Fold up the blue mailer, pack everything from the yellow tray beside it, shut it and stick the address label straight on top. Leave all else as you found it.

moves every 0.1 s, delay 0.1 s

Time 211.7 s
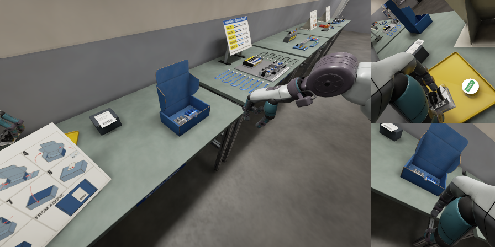C544 R567592350500600500440500580016t521533653i523583655m509555593e667541252 L308612350499600500406499467046t521479653i530413654m506412654e332542250

L500500500t500490499i499507498
Lt500488499i499508498m500505499
L504500501t500490499i500507499m500504499
L522497505500497500500t500491499i500506499
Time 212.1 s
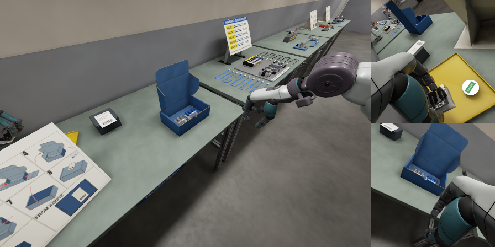C544 R567592350500600500440500580016t521533653i523583655m509555593e667541252 L308612349499600499406499467046t521479653i529414654m506412654e332541249

L542494508500493500500
L552491509501492500500t500492499i500505499m500503499
L554491510501492500500t500493499
L553492510501492499500i500504499
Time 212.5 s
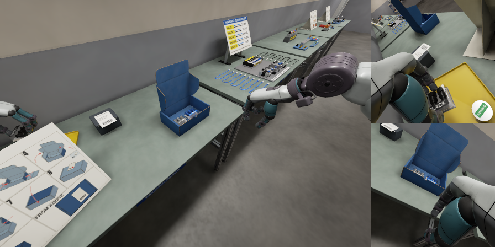C544 R567592350500600500440500580016t521533653i523583655m509555593e667541252 L326609353499600499409498458046t521479653i530414654m506412654e330541242

L553493511501492498500i500505499
L553493510501491499500
L554492510501491499500t500492499e498496495
L553492510501492499500t500491499e500496499
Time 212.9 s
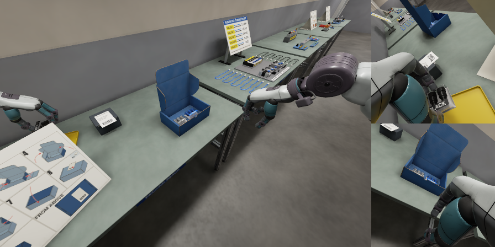C544 R567592350500600500440500580016t521533653i523583655m509555593e667541252 L352606358499600499416498446046t521480653i530414654m506412654e329540237

L553492510501492499500i500506499e500497503
L553493510501492499500
L553492511501492499500
L553493510501492499500
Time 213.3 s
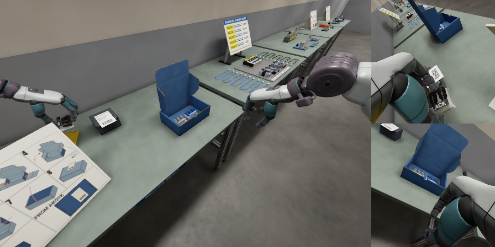C544 R567592350500600500440500580016t521533653i523583655m509555593e667541252 L372603362499600500422499437046t521480653i530414654m506412654e330539238

L553495509501491499500
L552496507501489499500
L551498506500487499500e503494514
L549501504500486499500
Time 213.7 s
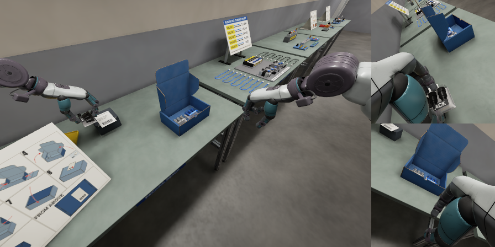C544 R567592350500600500440500580016t521533653i523583655m509555593e667541252 L395601365499600500433499426046t521480653i530414654m506412654e331538244

L549503502501484499500t501492499i500505499
L548506500501483500500
L548507499501482500500
L548506499501482500500
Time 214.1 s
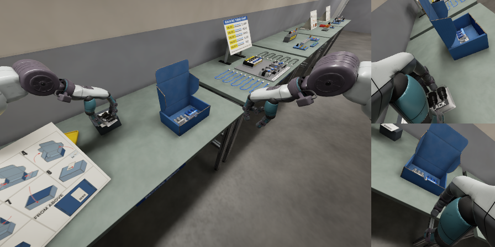C544 R567592350500600500440500580016t521533653i523583655m509555593e667541252 L416602366500600499453499412046t521480653i530414654m506412654e333536252

L548506500501482500500e514496534
L548507500500482500500e518496540
L548507500500482500500e523498545
L548508499500482500500e526501547
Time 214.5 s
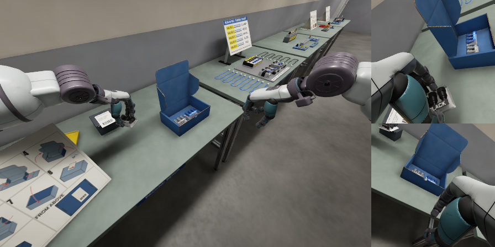C544 R567592350500600500440500580016t521533653i523583655m509555593e667541252 L437606366500600500479500402046t521480653i530414654m506412654e339535267

L548505500501482500500e532500550
L548507500500482500500e535502551
L549507500500482500500e542502553
L549507500500482501500e545503552
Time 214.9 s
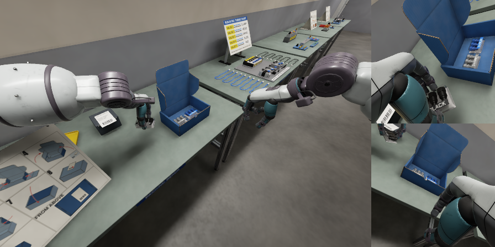C544 R567592350500600500440500580016t521533653i523583655m509555593e667541252 L460609366501600500510500401046t521480653i530414654m506412654e357536294

L548506501500482501500e550504550
L546506507499483501500e553505547
L544505515500483501500e555505543
L541505525500484500500e556505538
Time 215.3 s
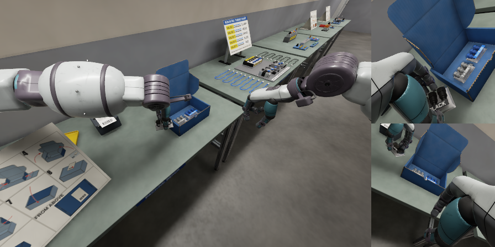C544 R567592350500600500440500580016t521533653i523583655m509555593e667541252 L480611369500600500536500407046t521480653i530414654m506413654e379538314

L539503533500485500500e556504533
L538503537500485501500e555506529
L537502539500486501500e558506526
L535504539500487500500e555506521
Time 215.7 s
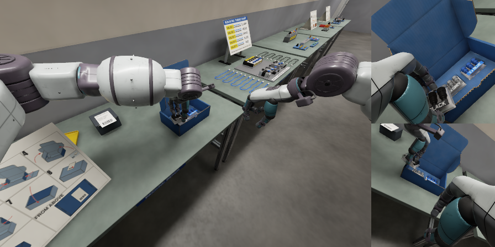C544 R567592350500600500440500580016t521533653i523583655m509555593e667541252 L495612382500600500554500416046t521480653i530414654m506413654e398540324

L531503540501488500500e552506517
L522505542501491500500e543506512
L513508543501495500500e534506508
L507508544501497500500e529505506
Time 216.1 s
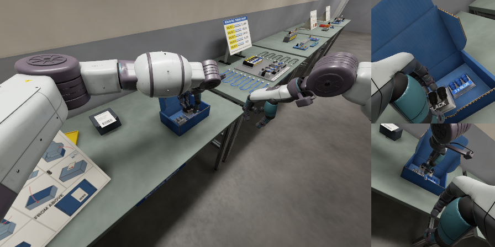C544 R567592350500600500440500580016t521533653i523583655m509555593e667541252 L507614400500600499567499426046t521480653i530414654m506413654e420543331

L505509543501498500500e528506505
L504514536501498500500e524509503
L503518527e519511501
L501527515e511515500
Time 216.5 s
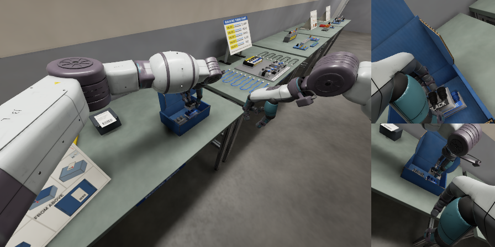C544 R567592350500600500440500580016t521533653i523583655m509555593e667541252 L510621417500600498570499428046t521480653i530414654m506413654e435547334

L499530505e504516499
L498526500
L498515501
L499511500
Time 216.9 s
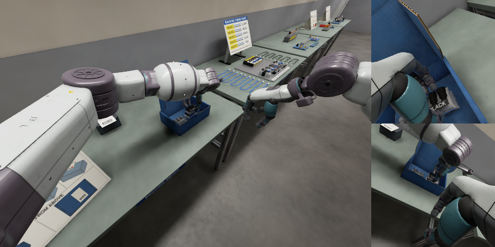C544 R567592350500600500440500580016t521533653i523583655m509555593e667541252 L510630419500600499570500428046t521480653i530414654m506413654e437552333

L500510499t500494499i500504499
L500506500t500498500i500501500m500501500
Lt500501500i500499500m500499500
hold
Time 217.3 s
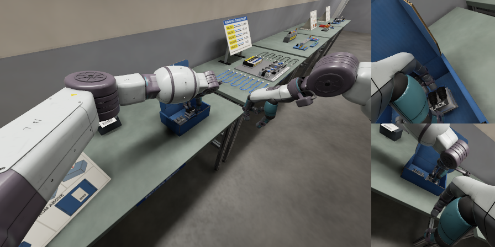C544 R567592350500600500440500580016t521533653i523583655m509555593e667541252 L510633419500600500569500428047t521481653i530414654m506413654e437554333

Lt500501500i500499500m500499500
Li500499500m500498500
Lt500503500i500497500m500497500
Lt501506500i500491500m500491500
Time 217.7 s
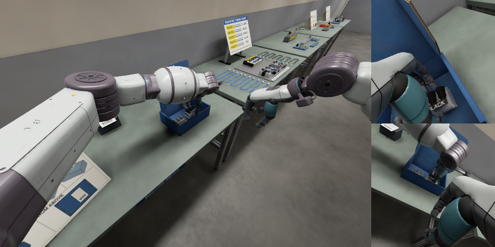C544 R567592350500600500440500580016t521533653i523583655m509555593e667541252 L510634419500600500569500428050t521482653i530412655m505411654e437554333

Li500489500m500491500
Lt501502500
Lt500499500
Lt500497500
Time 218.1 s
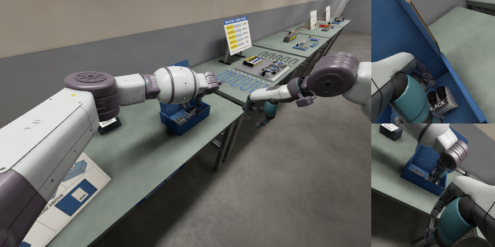C544 R567592350500600500440500580016t521533653i523583655m509555593e667541252 L510634419500600500569500428065t521487653i530402655m505401654e437554333

Lt500497500
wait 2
L500491500
L500480500
L500467498e494480501
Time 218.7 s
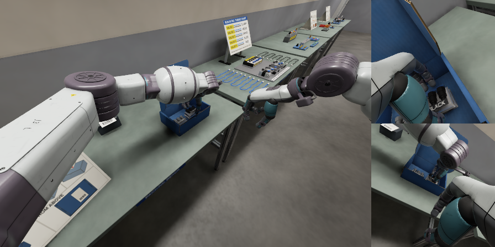C544 R567592350500600500440500580016t521533653i523583655m509555593e667541252 L510632419500600500569500428062t522484653i530401655m505401654e437554333

L499463493e491477501
L497468481500501500500e481481499
L494481466500502500500e473489497
L493488457500502500500e469492495
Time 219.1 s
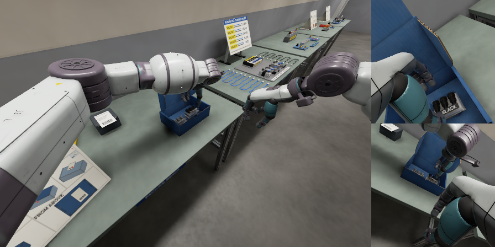C544 R567592350500600500440500580016t521533653i523583655m509555593e667541252 L509618415500600500569500428062t522484653i530401655m505401654e432545333

L491490455499503500500e469493494
L487493455498505500500e466494492
L481494457498507500500e461494490
L472496459499511500500e452494485
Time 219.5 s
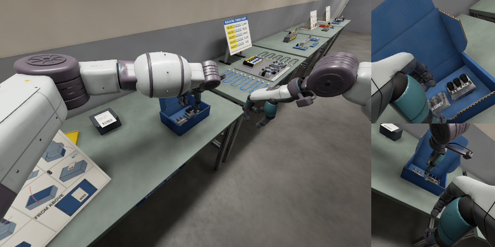C544 R567592350500600500440500580016t521533653i523583655m509555593e667541252 L505614396500600501565501424062t522484653i530401655m505401654e418542331

L465498460499513500500e448495481
L463497462499514500500e446493477
L463499462498514500500t500502500i500498500m500498500e447495474
L462498466498515500500t500504500i500496500m500496500e448495470
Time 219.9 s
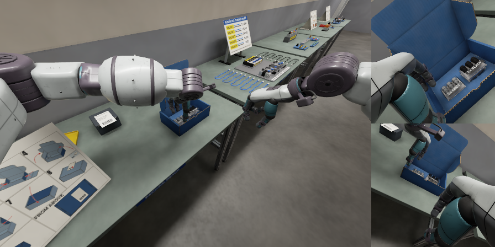C544 R567592350500600500440500580016t521533653i523583655m509555593e667541252 L490612377500600502548501412062t522484653i530401655m505401654e390539320

L461497472499516500500e446495465
L457497481499516500500e447495461
L454495490499516500500e446495456
L452494496499517500500e450496453
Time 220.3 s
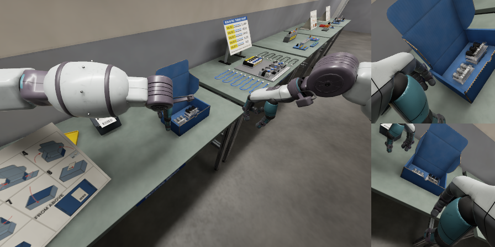C544 R567592350500600500440500580016t521533653i523583655m509555593e667541252 L472610366500600501526501403069t522487653i530397655m505397654e367537304

L452494499499518500500e451496449
L451494500499518500500e455498447
L451493501500517499500e461498447
L451493501500517499500
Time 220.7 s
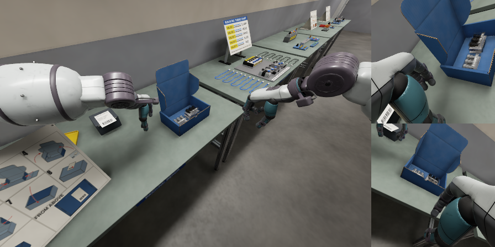C544 R567592350500600500440500580016t521533653i523583655m509555593e667541252 L454608366499600500502500400070t522487653i530397655m505397654e352535287

L451493501500518500500
L451495501500517500500
L452494501500517499500
L452493501499517499500e484499462
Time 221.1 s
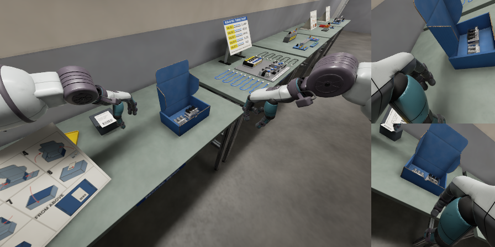C544 R567592350500600500440500580016t521533653i523583655m509555593e667541252 L433605366499600501476500403070t522487653i530397655m505397654e339536266

L451493501499517500500e486498465
L451494500500517500500e490500471
L452495499500517500500
L452495497499516500500
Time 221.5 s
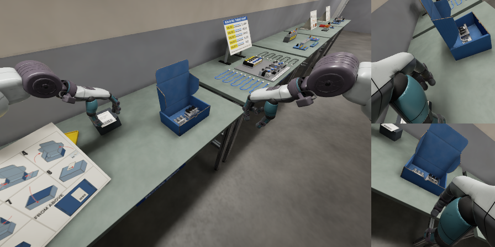C544 R567592350500600500440500580016t521533653i523583655m509555593e667541252 L409601366500600501449500414070t522487653i530397655m505397654e332536248

L452498494499515500500
L453501490500514500500
L453505485499512500500
L454507481499510500500
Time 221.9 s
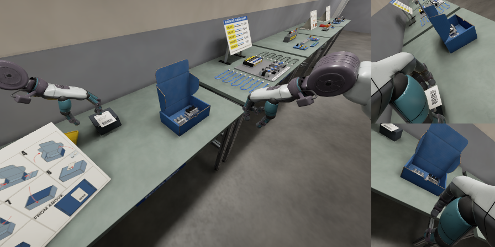C544 R567592350500600500440500580016t521533653i523583655m509555593e667541251 L391600363500600501433501426070t522487653i530397655m505397654e330537241

L454509478499509500500
L454510477499509501500
L454510477499509501500
L454510477499509501500
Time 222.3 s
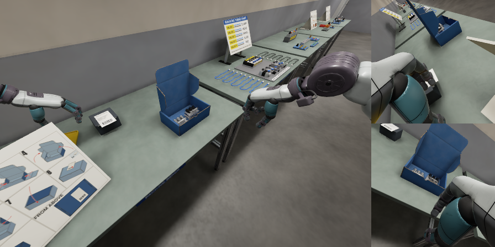C544 R567592350500600500440500580016t521533653i523583655m509555593e667541252 L371604354500600501422501437070t522487653i530397655m505397654e328539231

L454510477499509500500
L454510477499509500500
L453510477499508501500
L454511477499508501500
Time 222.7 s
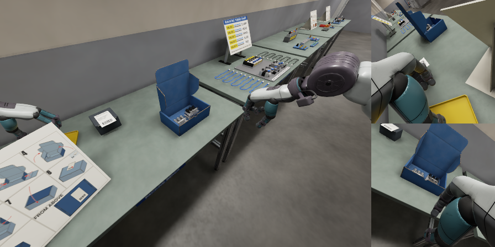C544 R567592350500600500440500580016t521533653i523583655m509555593e667541252 L348608343501600501414501450070t522487653i530397655m505397654e327540222

L454510477499509501500
L454510477499509501500
L457509479499508501500
L474507486499505501500
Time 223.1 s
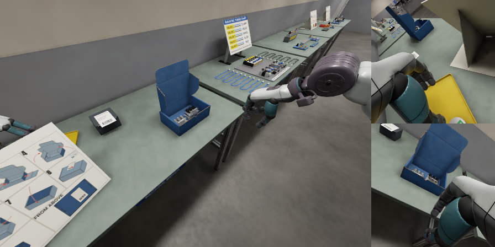C544 R567592350500600500440500580016t521533653i523583655m509555593e667541252 L331612334501600501408501460070t522487653i530397655m505397654e327540220

L492503496
hold
L501500501
hold
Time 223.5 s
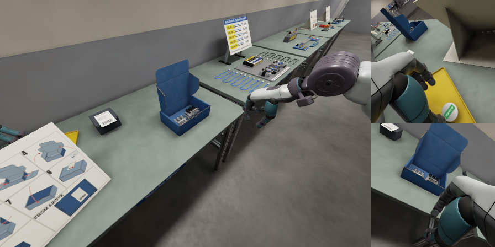C544 R567592350500600500440500580016t521533653i523583655m509555593e667541252 L324614330501600501407501464070t522487653i530397655m505397654e327541220

hold
L498517500
L498534500499500500500
L498542500
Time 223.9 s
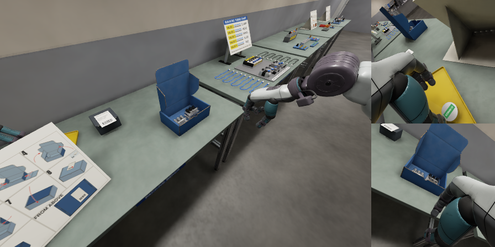C544 R567592350500600500440500580016t521533653i523583655m509555593e667541252 L323618331500600500407500464070t522487653i530397655m505397654e327541223

L498539500
L498528500500500501500
L499517499
L500513499
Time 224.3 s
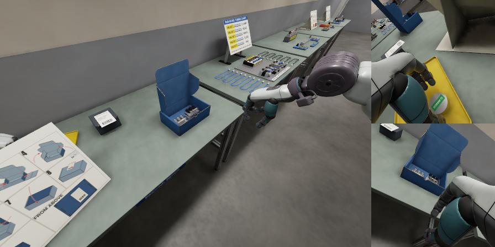C544 R567592350500600500440500580016t521533653i523583655m509555593e667541251 L323632330500600499407500464070t522487653i530397655m505397654e328542225

L501512499
L500512500
L500512501
L500508500
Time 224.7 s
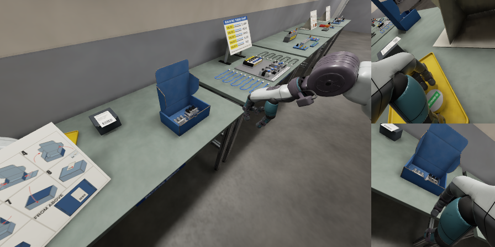C544 R567592350500600500440500580016t521533653i523583655m509555593e667541252 L323638330500600499407499464070t522487653i530397655m505397654e328543227

L500502500
hold
Lt500497500i500502500m500502500
Lt500493500i500505500m500505500
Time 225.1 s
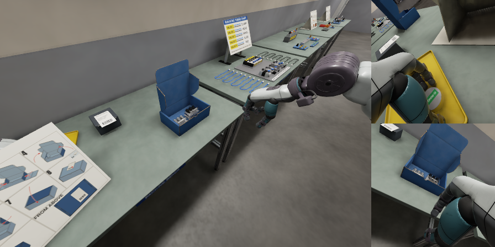C544 R567592350500600500440500580016t521533653i523583655m509555593e667541252 L323640330500600499407499464069t522487653i530397655m505397654e328544228

Lt500490500i500509500m500508500
Lt500489500i500511500m500510500
Lt500490500i500512500m500511500
Lt500501500i500501500m501500500
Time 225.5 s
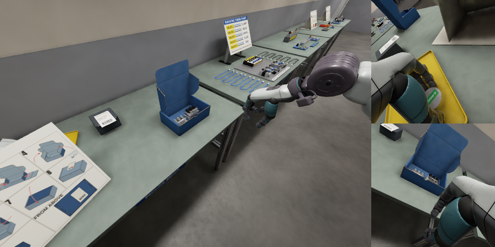C544 R567592350500600500440500580016t521533653i523583655m509555593e667541252 L323639330500600499407499464050t522477653i530407655m506406654e328544228

Lt500497500i500502500m500501500
Lt500493499i499503499
Lt500489498i499507499m500504499
Lt500490498i500508499m500505499
L500499500
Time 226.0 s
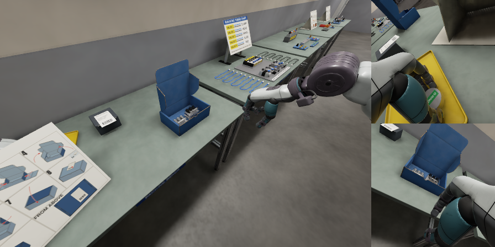C544 R567592350500600500440500580016t521533653i523583655m509555593e667541252 L323640330500600499407499464044t521473653i530409654m506408654e328544228

L500495500
L500489500t501491499
L500478500
L500467500
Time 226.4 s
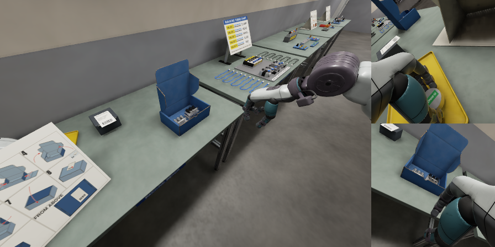C544 R567592350500600500440500580016t521533653i523583655m509555593e667541252 L323636330500600499407499464043t521474653i530411655m506410654e328543226

L500461500
L501460500
L500460500
L500463500
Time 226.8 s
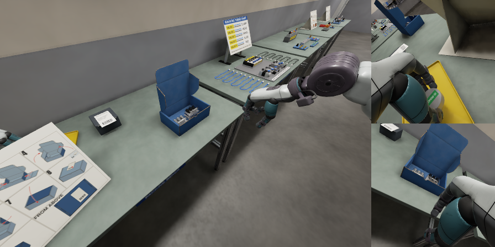C544 R567592350500600500440500580016t521533653i523583655m509555593e667541252 L323619330499600500407499464043t521474653i530411655m506410654e327541221

L500477500
hold
hold
hold
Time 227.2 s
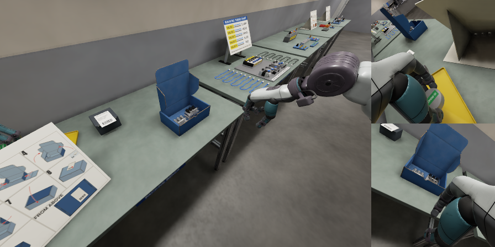C544 R567592350500600500440500580016t521533653i523583655m509555593e667541252 L323611330499600500407499464043t521474653i530411655m506410654e327540221

L500500500
hold
hold
L501499500
hold
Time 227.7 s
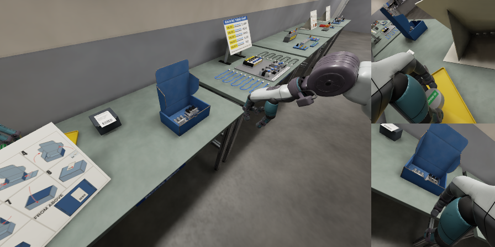C544 R567592350500600500440500580016t521533653i523583655m509555593e667541252 L323611330500600499407499464043t521474653i530411655m506410654e327540221

hold
hold
L519495511500496500500
L538490522500492500500
L547488527500492500500
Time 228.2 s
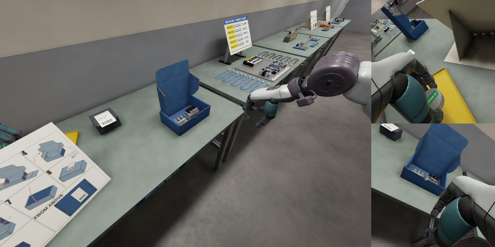C544 R567592350500600500440500580016t521533653i523583655m509555593e667541252 L326610332500600499408499462043t521474653i530411655m506410654e328540221

L547487527501492500500
L546487527501491499500
L545487526501491499500
L546488526501491499500
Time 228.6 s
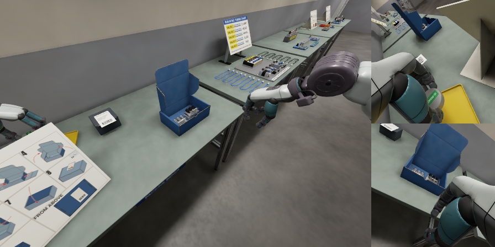C544 R567592350500600500440500580016t521533653i523583655m509555593e667541252 L348604345500600499414499448043t521474653i530411655m506410654e328540226

L546488526501491499500
L547488526501492500500e502497519
L546487526501492500500e502496521
L546487526501491499500e503496522
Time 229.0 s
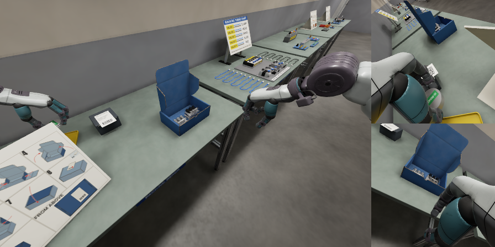C544 R567592350500600500440500580016t521533653i523583655m509555593e667541252 L366601355500600499421499439043t521474653i530411655m506410654e329541232

L546489525501491499500
L546488524501490500500
L547493520501489500500
L547498514501488500500
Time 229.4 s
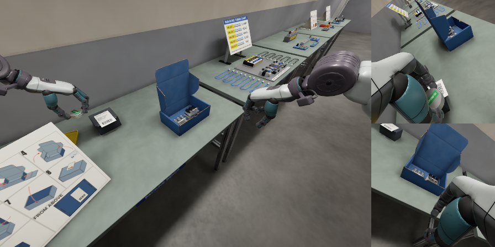C544 R567591350500600500440500580016t521533653i523583655m509555593e667541252 L386595366500600499430499428043t521474653i530411655m506410654e331538243

L548501508501486500500
L549505503501484500500e505496517
L549509499501483499500
L549510498501483499500
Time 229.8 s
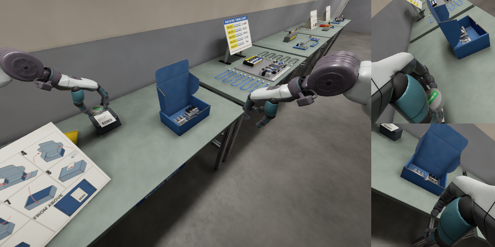C544 R567591350500600500440500580016t521533653i523583655m509555593e667541251 L407595370500600499447499415043t521474653i530411655m506410654e333537252

L550511497501482500500
L550511497500482500500
L550511497500482500500e517500537
L549511498500482500500e521501542
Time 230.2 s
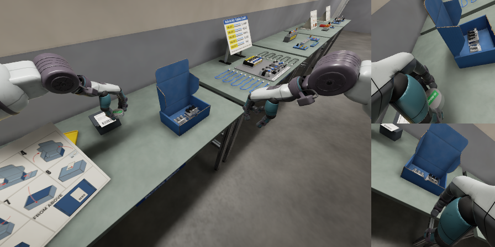C544 R567591350500600500440500580016t521533653i523583655m509555593e667541252 L429599369501600500472500404043t521474653i530411655m506410654e338538263

L550510498501482500500e526502546
L550513496500482501500e530505549
L550509498500482501500e536503551
L549512497500482500500e541506551
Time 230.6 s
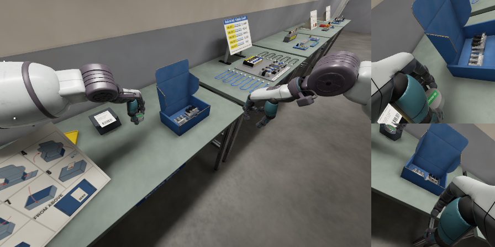C544 R567592350500600500440500580016t521533653i523583655m509555593e667541252 L453605367501600500502500400043t521474653i530411655m506410654e353540289

L550510498500482500500e546506551
L549510501500482501500e550508550
L547509506500483501500e555508547
L544508516499483501500e557507543
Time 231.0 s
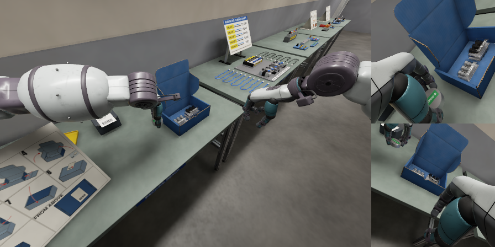C544 R567592350500600500440500580016t521533653i523583655m509555593e667541252 L471609367501600501526500403043t521474653i530411655m506410654e368542305

L541506526499483501500e557507538
L539504533500483501500e557506533
L536503537500483500500e558506529
L531503539500484500500e553505523
